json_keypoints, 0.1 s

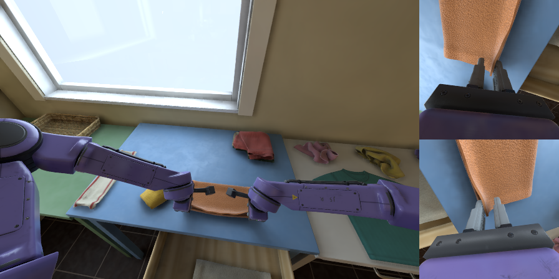R 415 -101 875, 24 1 -97, 97 2 24, 22. L 407 136 875, 24 1 -97, -97 -3 -24, 22. Base. Head 9 41. Camera 133 13 1451, 74 11 -66, 15 -99 0
{"right": {"points": [385.5, -101.9, 991.0, 394.2, -101.6, 869.5, 435.2, -100.6, 879.8]}, "left": {"points": [377.6, 135.3, 991.4, 386.3, 135.5, 869.9, 426.8, 136.8, 879.9]}, "base": [0.0, 0.0, 0.000], "head": [0.151, 0.721]}

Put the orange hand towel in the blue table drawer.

{"right": {"points": [375.8, -102.5, 993.3, 378.5, -102.1, 871.5, 419.9, -101.1, 879.7]}, "left": {"points": [368.3, 134.8, 994.1, 369.5, 135.1, 872.1, 413.4, 136.4, 880.7]}}
